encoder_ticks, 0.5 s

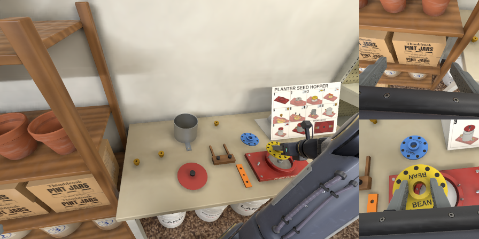R joints 79 10 5 103 55 38 79, 297 -632 998, 65 -19 -73, -29 -96 -1, 37. L joints 33 -31 -9 130 41 44 91, 329 341 1137, 80 -17 -57, -24 -97 -4, 110. Torso joints 524. Base. Camera 48 -36 1548, 70 -31 -64, -41 -91 0
2944,2159,2100,3215,2671,2482,2944,37,2429,1693,1948,3528,2515,2545,3087,110,524,0,0,2048

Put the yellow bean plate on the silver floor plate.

2978,2272,2104,3166,2764,2434,2851,0,2429,1693,1948,3528,2514,2545,3087,110,524,0,0,2048
